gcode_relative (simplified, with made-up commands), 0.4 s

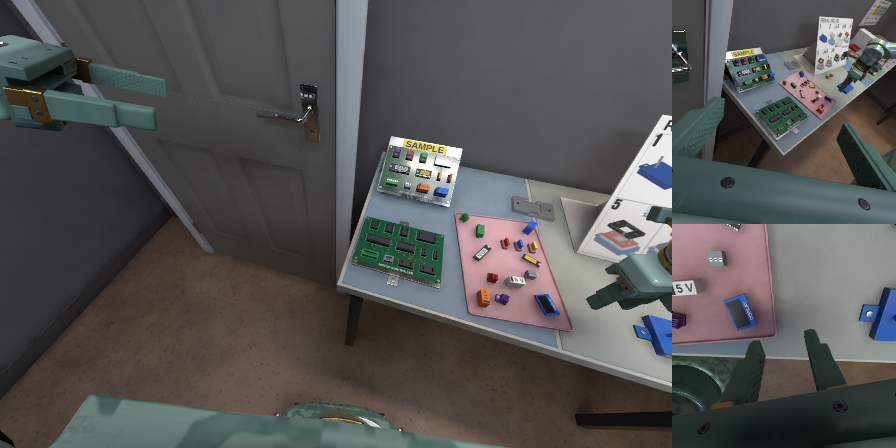R 357 -442 94, 1 -4 -100, 8 -100 4, 39. L 418 247 373, 38 -85 -37, -87 -46 16, 110. Base. Camera 152 7 514, 61 6 -79, 10 -100 0

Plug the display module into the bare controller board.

T1 G91 G1 X2.8 Y16.8 Z-23.7 A1.7 B0.5 C1.0 S39.4
